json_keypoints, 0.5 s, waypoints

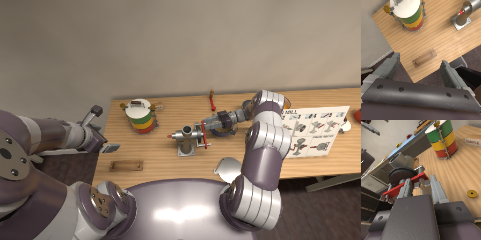R 454 -160 171, -11 97 -21, 92 2 -39, 44. L 302 257 342, 42 -12 -90, -65 -73 -21, 94. Base. Head -3 56. Camera 14 -5 865, 56 -3 -83, -5 -100 0
{"right": {"points": [466.7, -276.8, 195.3, 424.2, -160.8, 182.9, 483.1, -159.4, 158.3]}, "left": {"points": [251.6, 271.6, 449.7, 264.7, 215.7, 329.9, 338.9, 299.0, 353.4]}, "base": [0.0, 0.0, 0.000], "head": [-0.050, 0.971]}

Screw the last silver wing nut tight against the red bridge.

{"right": {"points": [452.6, -276.6, 197.0, 421.5, -160.4, 166.1, 484.7, -158.7, 174.8]}, "left": {"points": [251.9, 271.9, 449.5, 265.0, 216.0, 329.7, 339.3, 299.2, 353.2]}}
